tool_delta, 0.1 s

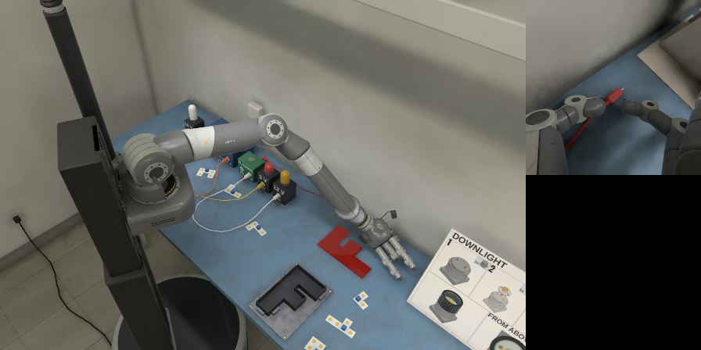R 495 1307 908, 76 62 -21, -5 -26 -96, 21, tips 0 -23 157, 30 123 159, 0 21 160, -30 125 157. Base. Camera 1324, 0 71 71, 100 1 0

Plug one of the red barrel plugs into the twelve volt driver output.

R496502499500500500501t500500500i500502498m500501500r500500500 B500500500
